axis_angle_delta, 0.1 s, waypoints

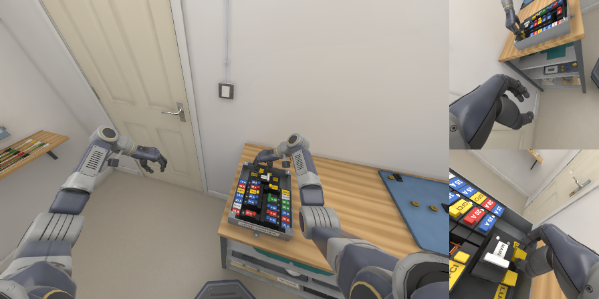R 605 -222 63, 0 0 -100, 42 91 0, 16, tips 18 30 124, 23 61 125, 7 61 124, -10 43 56, -22 42 51. L 571 285 136, 0 0 -100, -27 96 0, 29, tips 15 -25 125, 24 -69 126, 6 -69 125, -10 -41 66, -21 -39 59. Base. Head -3 43. Camera 117 -4 673, 73 -4 -68, -5 -100 0

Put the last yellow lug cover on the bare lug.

right position: 0.0 0.0 -0.4; rotation: 0.24 0.95 -0.21 0.1; gripper: 0.0; thumb: 0.7 4.3 -2.2; index: -0.4 -2.5 -1.1; middle: -0.2 -1.4 -0.6; ring: 0.0 -0.1 0.1; little: 0.0 0.0 0.0
left position: 0.0 0.0 -0.1; gripper: 2.9; thumb: 0.0 0.1 0.0; index: 0.0 -0.1 0.0; middle: 0.0 0.0 0.0; little: 0.0 0.0 0.0
base: 0.0 0.0 0.0
